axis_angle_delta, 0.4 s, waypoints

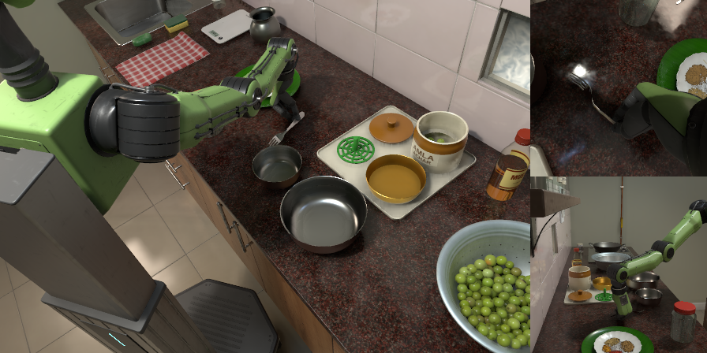R 589 -236 22, -21 -61 -76, 2 78 -63, 0, tips 15 39 124, 22 52 126, 2 50 125, -10 38 59. Base. Camera -327 -575 894, 58 31 -76, 31 -94 -15

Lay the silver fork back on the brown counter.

position: 0.0 0.5 0.4; rotation: -0.42 -0.19 0.89 0.4; gripper: 0.9; thumb: 0.0 -0.9 -0.1; index: -0.1 1.0 -0.1; middle: -0.2 1.0 0.0; ring: 0.0 0.0 0.2
base: 0.0 0.0 0.0
